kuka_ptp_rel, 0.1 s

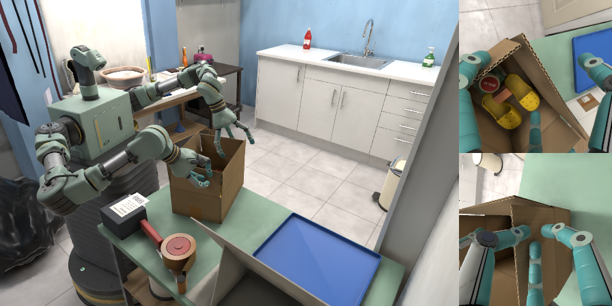R joints 87 40 -63 93 -115 87 -28, 614 -124 982, 39 54 -74, -43 -60 -67, 19, tips 0 -16 146, 15 9 147, -16 9 147. L joints 116 20 -101 82 -119 97 37, 630 92 1002, 44 3 -90, 90 7 44, 123, tips 0 69 147, 63 -35 146, -59 -34 147. Torso joints 217. Base. Camera 1006 -832 1544, -34 79 -50, 91 41 1

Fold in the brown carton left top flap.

R: PTP_REL {A1 -0.64, A2 -0.62, A3 -0.25, A4 0.51, A5 -0.79, A6 -0.70, A7 1.18}
R: GRIP(20.7)
L: PTP_REL {A1 -0.35, A2 -1.14, A3 0.04, A4 -0.85, A5 -0.10, A6 -0.10, A7 0.39}
L: GRIP(121.3)
